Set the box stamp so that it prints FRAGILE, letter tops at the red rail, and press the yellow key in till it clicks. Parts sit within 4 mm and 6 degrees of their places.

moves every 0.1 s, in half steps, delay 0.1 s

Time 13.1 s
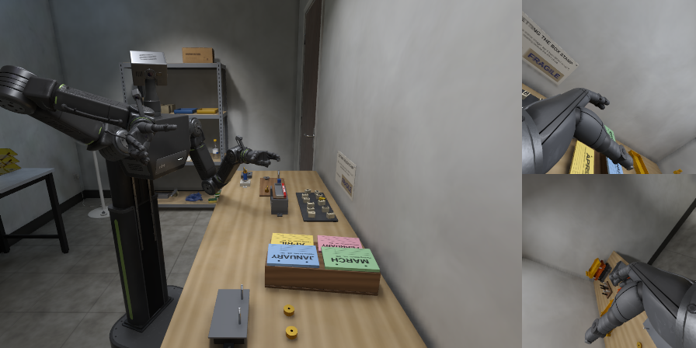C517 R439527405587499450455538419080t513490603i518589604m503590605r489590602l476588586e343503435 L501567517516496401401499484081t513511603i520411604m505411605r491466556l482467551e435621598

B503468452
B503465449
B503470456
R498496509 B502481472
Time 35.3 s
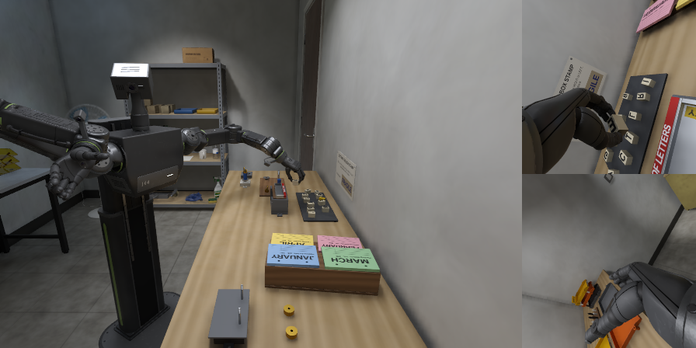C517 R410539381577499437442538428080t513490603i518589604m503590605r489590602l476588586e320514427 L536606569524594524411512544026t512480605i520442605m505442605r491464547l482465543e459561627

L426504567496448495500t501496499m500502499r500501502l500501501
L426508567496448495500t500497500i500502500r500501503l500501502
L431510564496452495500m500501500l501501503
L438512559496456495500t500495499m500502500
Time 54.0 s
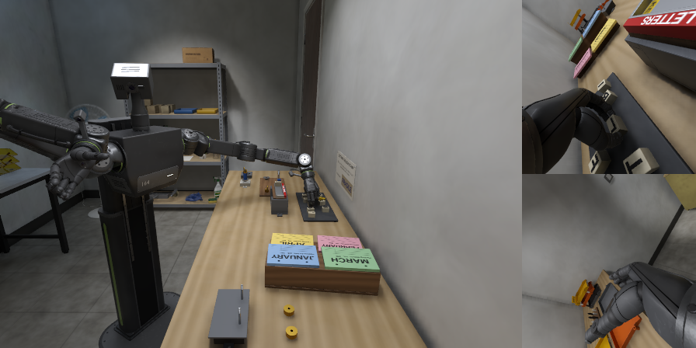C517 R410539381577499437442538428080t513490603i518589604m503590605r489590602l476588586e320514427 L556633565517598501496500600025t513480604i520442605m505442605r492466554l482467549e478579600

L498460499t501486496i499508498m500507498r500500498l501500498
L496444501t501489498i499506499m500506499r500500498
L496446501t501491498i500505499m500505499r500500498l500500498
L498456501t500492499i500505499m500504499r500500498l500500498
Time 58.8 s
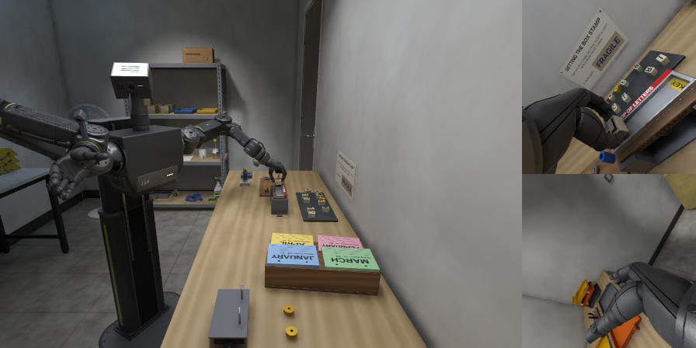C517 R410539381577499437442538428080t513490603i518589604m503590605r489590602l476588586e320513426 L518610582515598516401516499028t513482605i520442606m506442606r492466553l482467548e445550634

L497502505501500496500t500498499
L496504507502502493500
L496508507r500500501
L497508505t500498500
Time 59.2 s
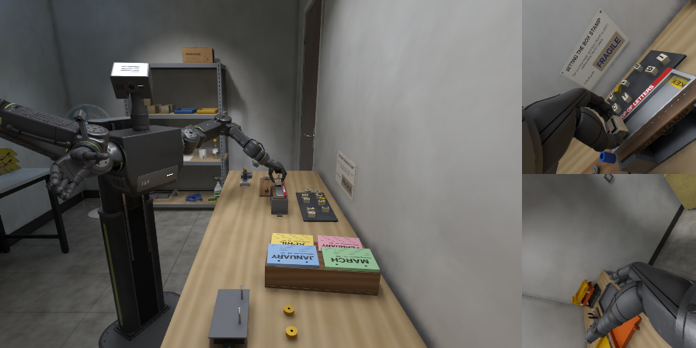C517 R410539381577499437442538428080t513490603i518589604m503590605r489590602l476588586e320513426 L518610583517597516402518500028t513482604i519442606m506442606r492466553l482467549e444549635

L497508503t500495500i500502499m499502499
L495508504t500493499i500503499m499503499r500500498l501500499
L497508503500500506500l500500498
L501508502500500515500t500495499m500502499
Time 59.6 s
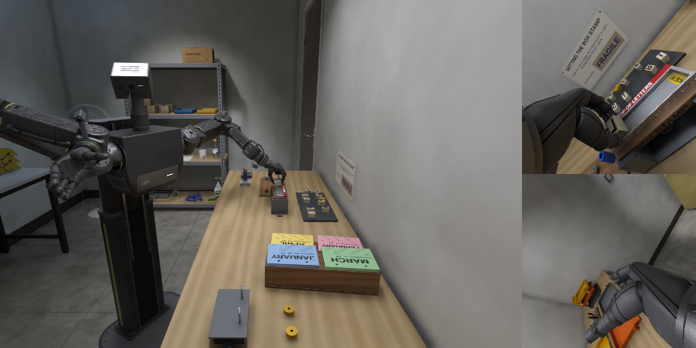C517 R410539381577499437442538428080t513490603i518589604m503590605r489590602l476588586e320513426 L517612583518597516402518500027t513482604i520442605m505442605r492466553l482467548e444549635

L506508500500500523500t500496500i500502500l500500499
L508510500499500527500
L506508500500500523500
L503504503501500516500t500497499
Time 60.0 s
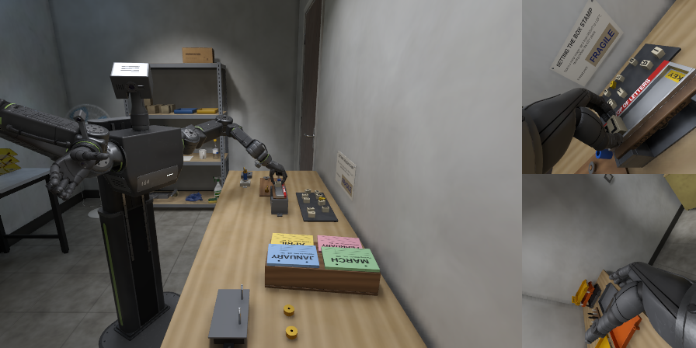C517 R410539381577499437442538428080t513490603i518589604m503590605r489590602l476588586e320513426 L518613583507598516400507500027t513482605i520442606m505442605r492466552l482467547e446550634

L501500504m500501500l500500501
L500500506i500501499r500500501
Lt500498500
Lt500497500
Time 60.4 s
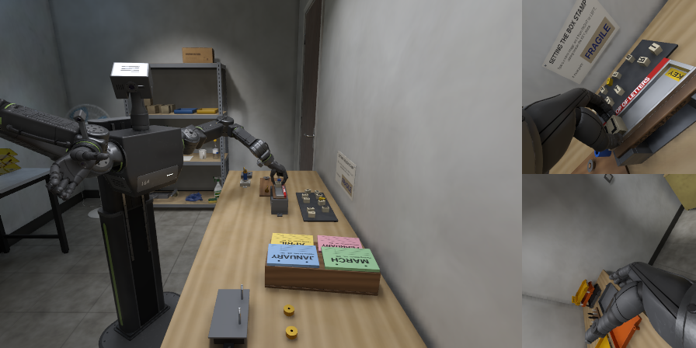C517 R410539381577499437442538428080t513490603i518589604m503590605r489590602l476588586e320513426 L519614584502599516400502500028t513482604i520442605m505442605r492466553l482467548e447551633

Lt500493499i500503500m500503499
Lt500491499i500504500m500504499r499499498l500500499
Lr500500498l500500498
Lt500494499m500503499r500500498
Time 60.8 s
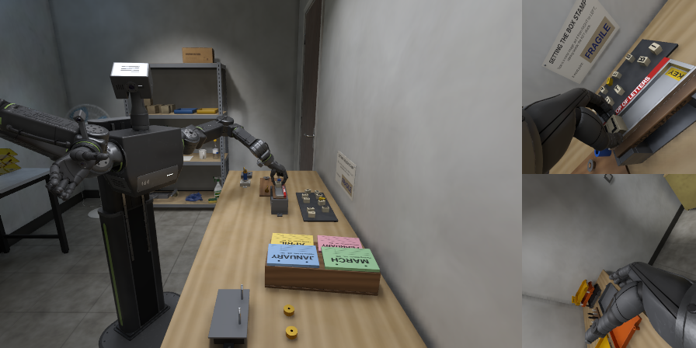C517 R410539381577499437442538428080t513490603i518589604m503590605r489590602l476588586e320513426 L519614584502599517400501500026t513481605i520442606m505442605r492466552l482467547e447551633

Lt499496499i499503499r500500499
Lt499497499i499502499m500502499
Lt500499500i500501500m500501500
L498500501t500499500i500499500m500499500r500500501l500500501
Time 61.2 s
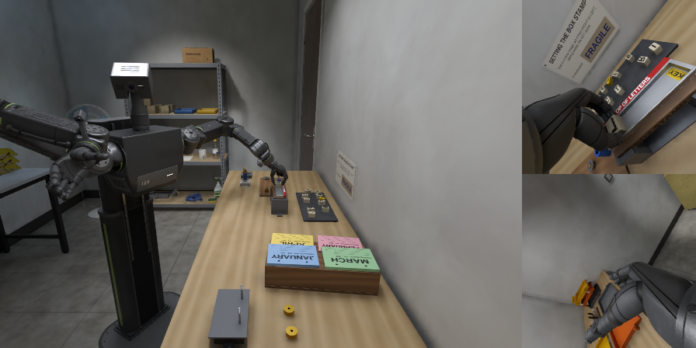C517 R410539381577499437442538428080t513490603i518589604m503590605r489590602l476588586e320513426 L519614584502599517400502500027t513482605i520442605m506442605r492466551l482467546e447551633

Lt500501500i500498500m500498500
L498498501t500501500i500498500m500498500
L498490501t500502500i500497500m500497500
L498478499t500505500i500493500m500494500
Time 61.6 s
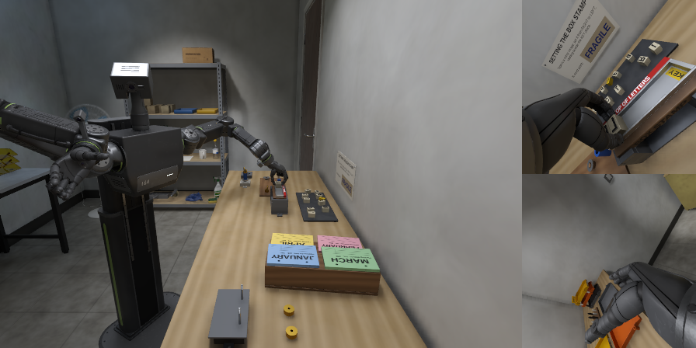C517 R410539381577499437442538428080t513490603i518589604m503590605r489590602l476588586e320513426 L519614584502599517400501500030t513483605i520440606m506440605r492466552l482467547e447551633

L499460498498500501500t500505500i500493500m500493500r500500502l500500501
L504448493496502501500l501501502
L521458473490504501500
L540478451484506501500r500500502l500500501
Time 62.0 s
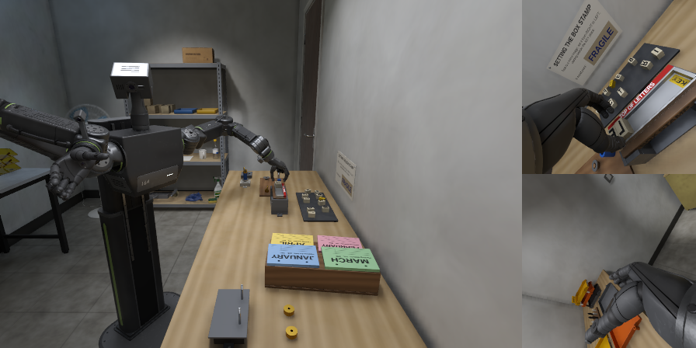C517 R410539381577499437442538428080t513490603i518589604m503590605r489590602l476588586e320513426 L519608583501599515400501501042t513488605i520433606m506433605r492466553l482467548e447550634

L562504426476510503500l500500501
L577522407470514504500l500500501
L587534396466514504500
L591540391464514504500r500500501
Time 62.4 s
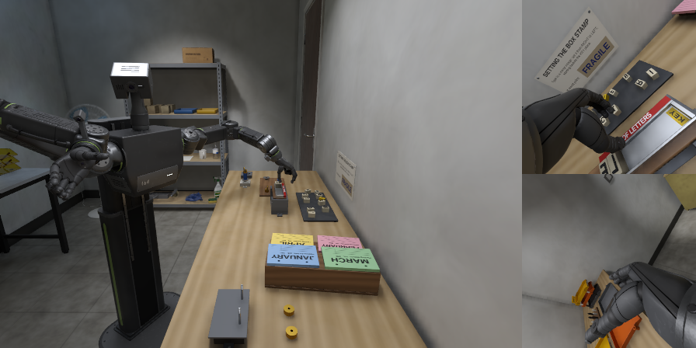C517 R410539381577499437442538428080t513490603i518589604m503590605r489590602l476588586e320513426 L529609572500600503400499506043t513488605i520433606m506433605r492466555l482467549e454556630

L593542388461514503500
L591544391461516503500
L588544394463514502500
L581546404467512501500
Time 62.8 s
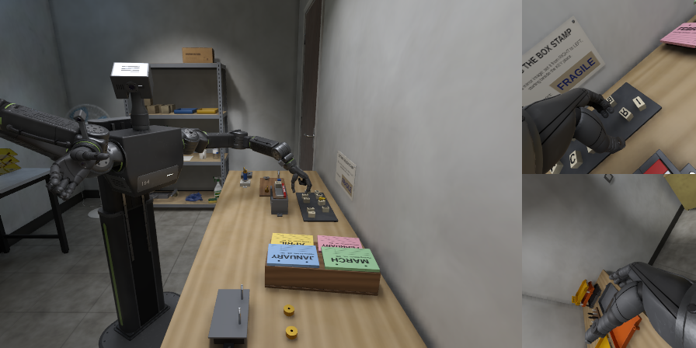C517 R410539381577499437442538428080t513490603i518589604m503590605r489590602l476588586e320513426 L544616554496598483401499514043t513488605i520433606m506433605r492466556l482467550e467567620

L562544426475510501500
L540540451484506501500
L519530474
L507520490
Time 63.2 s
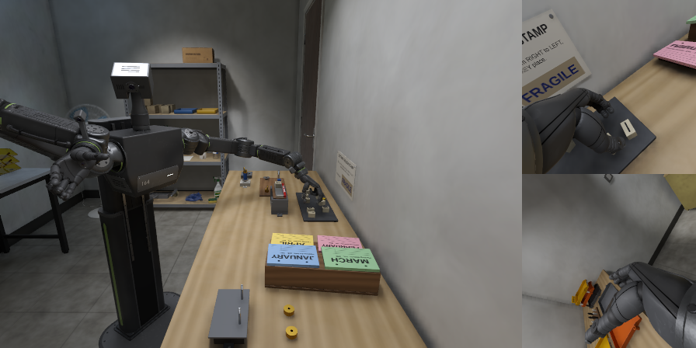C517 R410539381577499437442538428080t513490603i518589604m503590605r489590602l476588586e320513427 L553622543493595471402499520043t513488605i520433606m506433605r492466556l482467550e474576609

L501510498498500499500
hold
hold
hold
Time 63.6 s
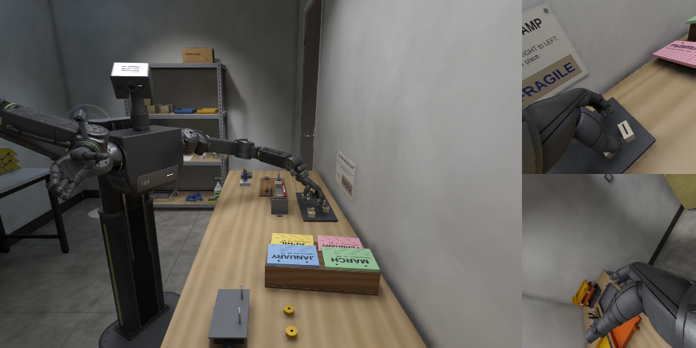C517 R410539381577499437442538428080t513490603i518589604m503590605r489590602l476588586e320513427 L554624542494595469402500520043t513488605i520433606m506433605r492466556l482467550e475577607

hold
L496504493
L494514487
L494530481
L494544481t499497500i500503500m500503500e506510486
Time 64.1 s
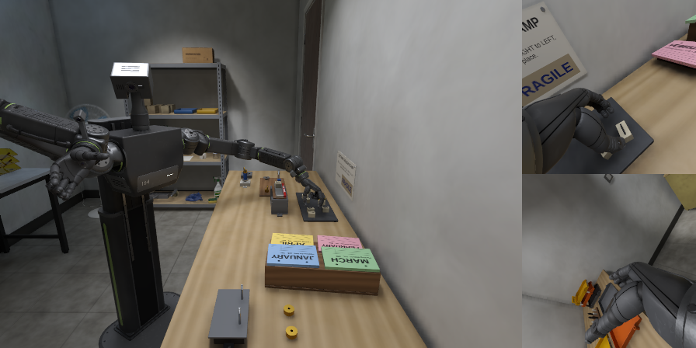C517 R410539381577499437442538428080t513490603i518589604m503590605r489590602l476588586e320513427 L554626540494595469402500520043t513488605i520433606m506433605r492466556l482467550e475578606

L496544487t499495500i500505500m500505500e506512486
L496534493i500505500m500505500
Lt500495500i500506500m500505500
Lt500495500m500504500
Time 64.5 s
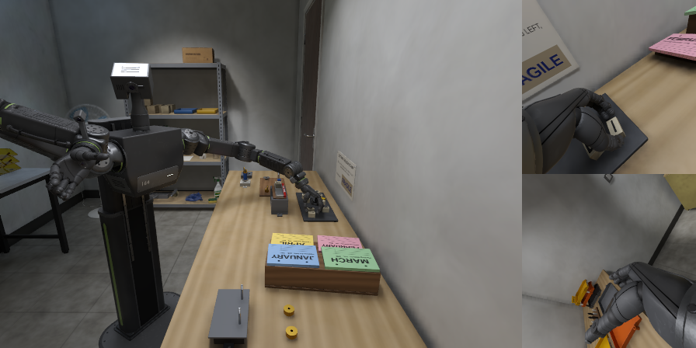C517 R410539381577499437442538428080t513490603i518589604m503590605r489590602l476588586e320514427 L553632538494595469402500520034t512484605i520438606m506438605r492466556l482467550e476580605

L498502501t501492498i499505499m500504499r500500499
Lt500498500i500501500m500502500r500501500
Lt500495499i499504499m500503499r500500499
Lt501491498i499506499m499505499r500500498l500499498
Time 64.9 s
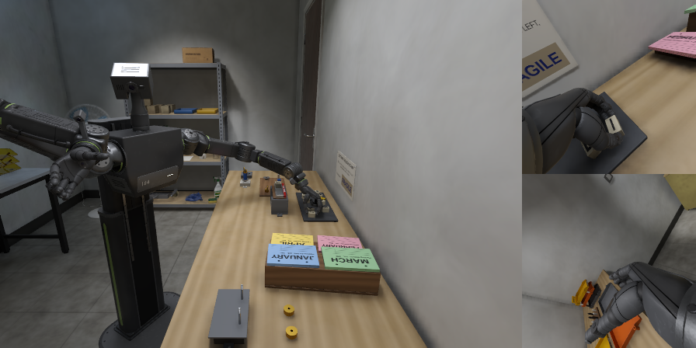C517 R410539381577499437442538428080t513490603i518589604m503590605r489590602l476588586e320514427 L553633538494595469402500520028t513481604i520441605m506441605r492466555l482467550e476580604

L498490501t501488497i499507498m499506498l501500498
L498480501t501490498i500505499m500504499r500500497
L498460501l501500498
L498446501t500492498r500500498
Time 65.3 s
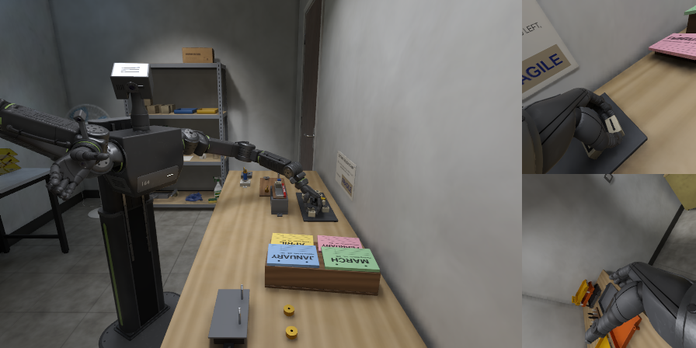C517 R410539381577499437442538428080t513490603i518589604m503590605r489590602l476588586e320514427 L553631538494595469402500520026t513480604i520442605m505442605r492466553l483467548e476580605

L498446501t500493499r500500498l500500498
L498456501502502499500t500494499i499504499m500503499r500500498l500500498
L498472501r500500498
Lt501495499i500503499m500502499r500499499l500499499
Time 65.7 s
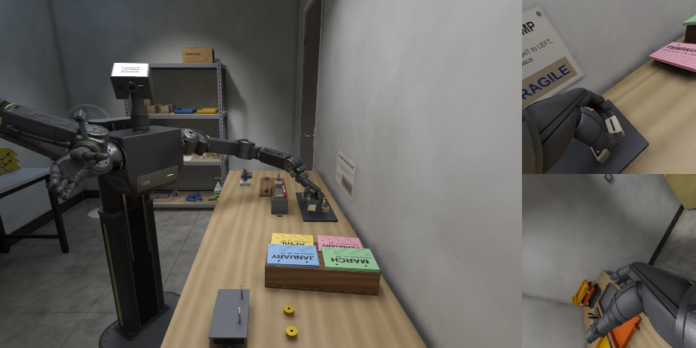C517 R410539381577499437442538428080t513490603i518589604m503590605r489590602l476588586e320514427 L553624538494595470402500520027t512481604i520442605m506442605r492466550l482467545e476577606

hold
Li500502500
Lt500493499i499503500
Lt500491498i499504499m499503499
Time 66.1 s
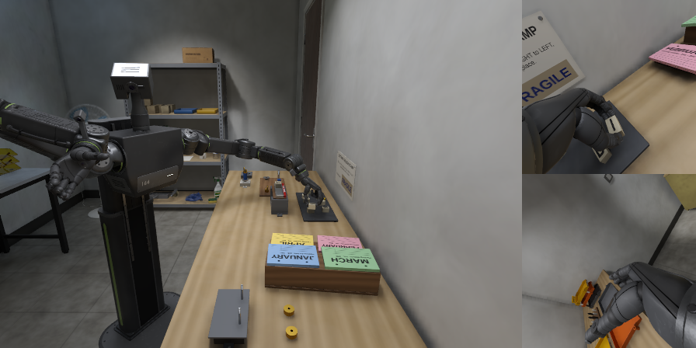C517 R410539381577499437442538428080t513490603i518589604m503590605r489590602l476588586e320514427 L553623538494595470402500520027t513481604i520442605m506441605r492465550l482466545e476577606

Lr499499499
L498490501t501493499i500504499l500499499
L495478504
L487452514499498498500t501492498i500505499m500504499
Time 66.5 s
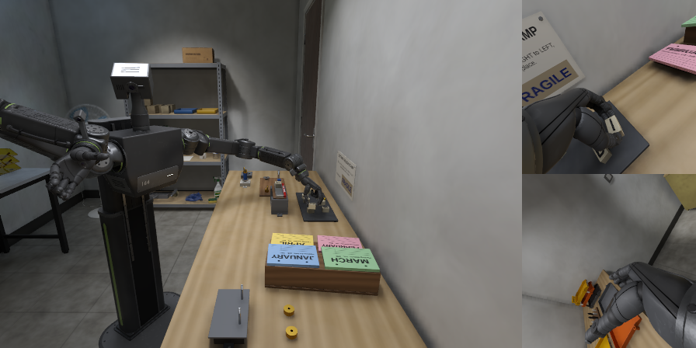C517 R410539381577499437442538428080t513490603i518589604m503590605r489590602l476588586e320514427 L553622538494595470402500520026t512481604i520442605m505441605r491465549l482466544e476577606

L473428529499496496500r500500499
L454418551498492494500i499504499
L435424571498488492500t501492499
L419448588497486490500
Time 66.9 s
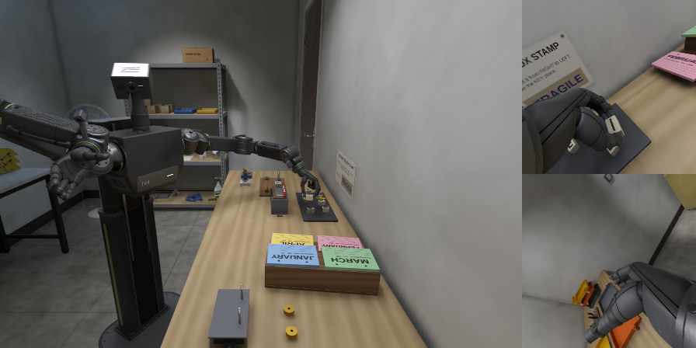C517 R410539381577499437442538428080t513490603i518589604m503590605r489590602l476588586e320514427 L549612543497595470402502518026t512481604i520442605m505442605r491465548l482465544e473573611

L409472597499484488500
L404492600499484488500
L403504603499484490500
L402508601497484490500t500493499m500503500e390408565
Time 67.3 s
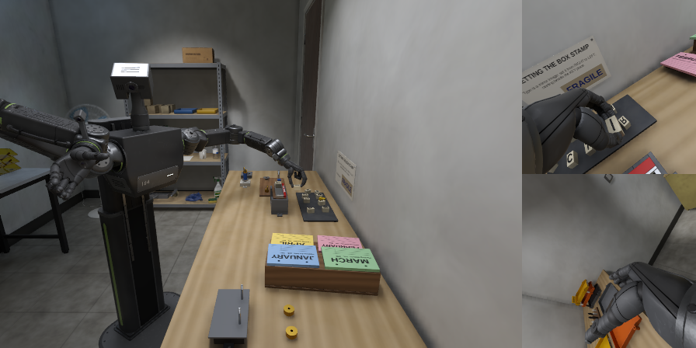C517 R410539381577498437442538428080t513490603i518589604m503590605r489590602l476588586e320514427 L536608558507595469401510509026t512481604i520442605m505442605r491465548l482465544e460561626

L404510600497486490500t500494499i500503500
L413508589497486490500m500502500r500500501l500500501
L427510573498490494500t500495499m500502499l500501501
L449508548499492496500t500497499i500502499r500500502l500501502
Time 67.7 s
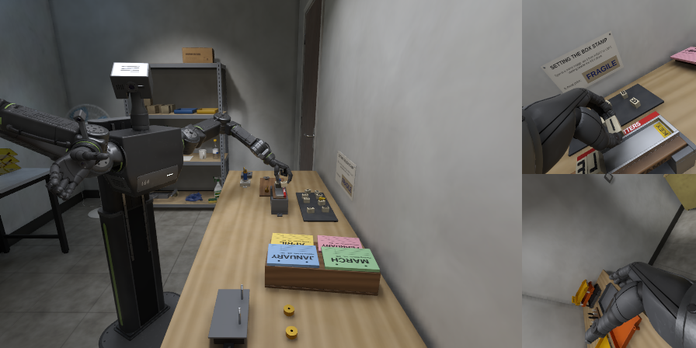C517 R410539381577499437442538428080t513490603i518589604m503590605r489590602l476588586e320513426 L523609573515594469401516500027t512481605i520442606m505441606r491465549l482465544e443548635

L470508527m500501499r500501502
L487506514t501498500i500501500r500501503l501501502
L493504506t501495500i500502500
L497502503t501490498i500504499m500504499r500500501
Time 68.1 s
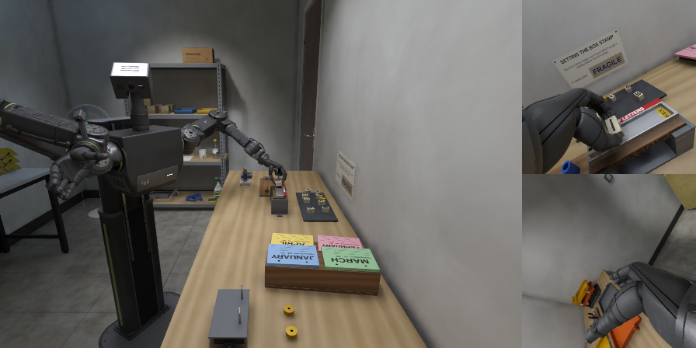C517 R410539381577499437442538428080t513490603i518589604m503590605r489590602l476588586e320513426 L518610577517594469401517498028t512482604i520442605m505441605r491466551l482467546e436544637

Lr500499498l500499499
Lt500493498
Lt500495499m500503499
Li499504500
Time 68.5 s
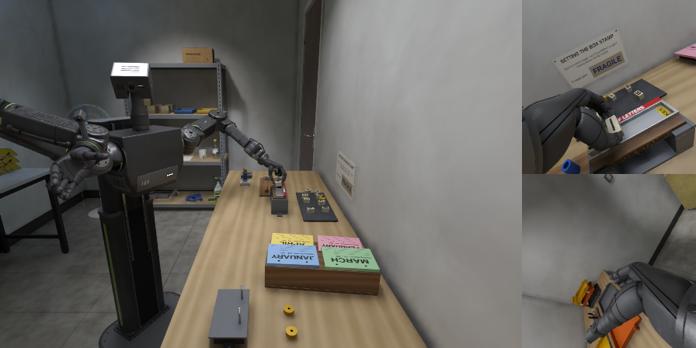C517 R410539381577499437442538428080t513490603i518589604m503590605r489590602l476588586e320513426 L518610578517594469401517498026t512481604i520442605m505441605r492465550l482466546e436544637

Lt501492499m500504499r500500499l500500499
Lt501491498i499504499
L499500502t501492499r500500499
L499502504502498499500t501494499i500503499m500503499
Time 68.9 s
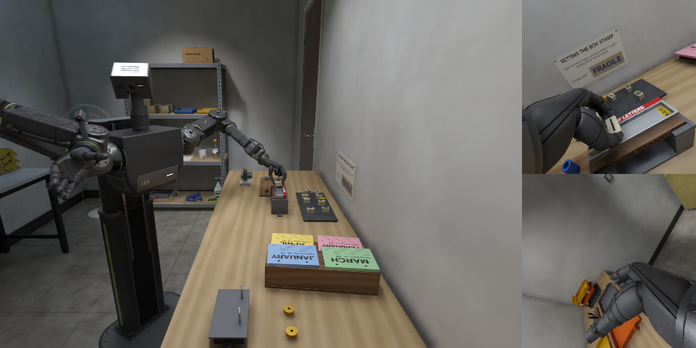C517 R410539381577499437442538428080t513490603i518589604m503590605r489590602l476588586e320513426 L518610578517594469401517498026t512481604i520442605m506442605r492465549l482466545e436544637

L500506506t501495500
L499508504t501495499m499502500r500500501l501500501
L497510503
L494510502t500496499i499502500r500500502
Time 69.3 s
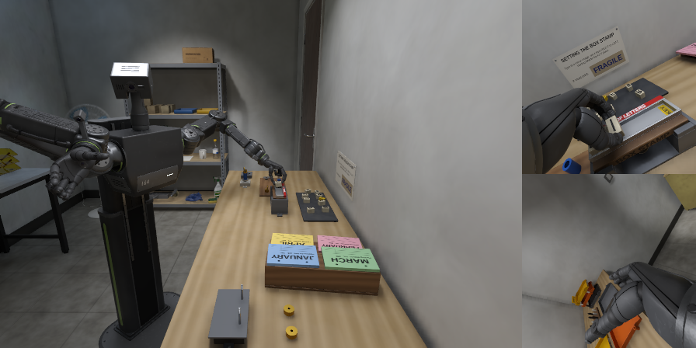C517 R410539381577499437442538428080t513490603i518589604m503590605r489590602l476588586e320513426 L518611578517594470402517497027t512481605i520442605m505442605r492465550l482466545e436545637

L497508503500500506500m500501499l500500502
L501508502500500515500r500501502l500501502
L504506501500500523500i500502500
L508506500499500527500i500503500m500502500
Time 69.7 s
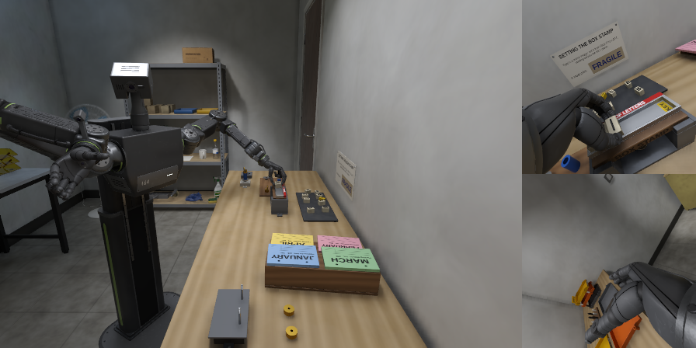C517 R410539381577499437442538428080t513490603i518589604m503590605r489590602l476588586e320513426 L518613579513594470401513497027t512481604i520442606m505441605r492465552l482467547e436544637

L506504500500500523500t501494499i500504499m500503499
L503502503501500516500r500500499l500499499
L501500504t501495499i500503499m500503499
L499500504m500502500
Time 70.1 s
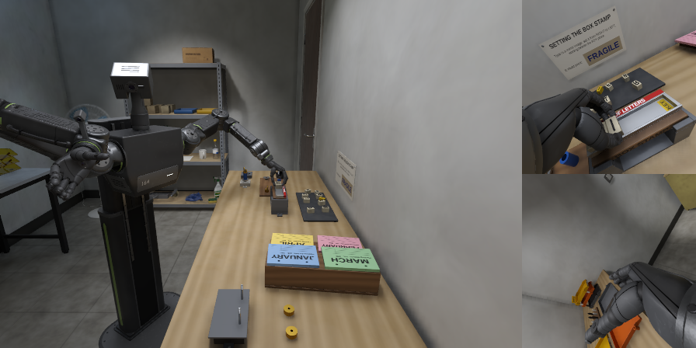C517 R410539381577499437442538428080t513490603i518589604m503590605r489590602l476588586e320513426 L518614579502595470400501497027t512481604i520442605m505442605r492466552l482466547e440543635

L499498504
Lt501494499
Lt500494499
Lt500495499
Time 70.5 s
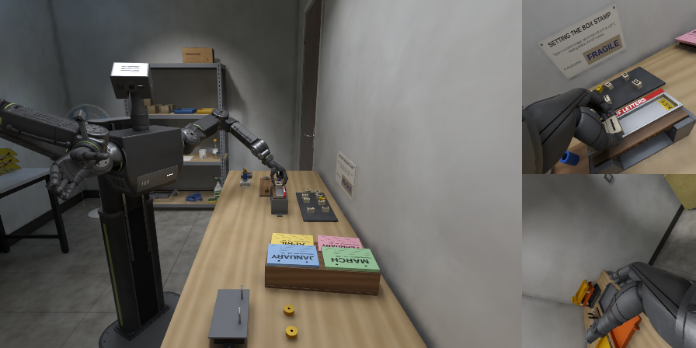C517 R410539381577499437442538428080t513490603i518589604m503590605r489590602l476588586e320513426 L518614579501595470400500497027t513481604i520442605m505441605r492466551l482466546e440543635

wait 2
L498500501t500498500i500501500m500501500
Lt500499500i499500500m500499500
Lt500501500i500499500
Lt500502500i500498500m500498500
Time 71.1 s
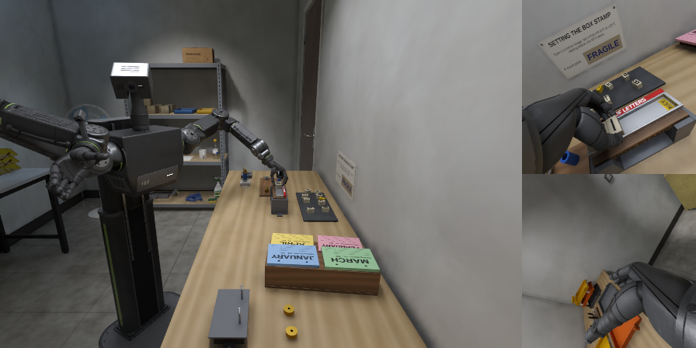C517 R410539381577499437442538428080t513490603i518589604m503590605r489590602l476588586e320513426 L518614579501595470400500497028t513482605i520442606m505441605r492466551l482466546e440543635

L498492501t500502500i500497500m500497500
L498480499t500503500i500497500m500496500
L498462501t500505500i500493500m500493500r500500502l500500501
L501448502500496500500m500495500
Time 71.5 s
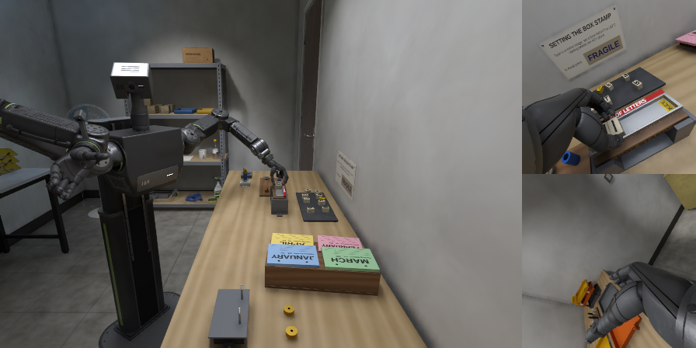C517 R410539381577499437442538428080t513490603i518589604m503590605r489590602l476588586e320513426 L518613579501595470400500497034t513484605i520438606m505437605r492466551l482466546e440542635

L510454505500488500500i500496500r500501502
L519468509498480501500t500501500r500500502l500500501
L532484516499468498500l500500501
L542492521499458498500r500500502l501501503
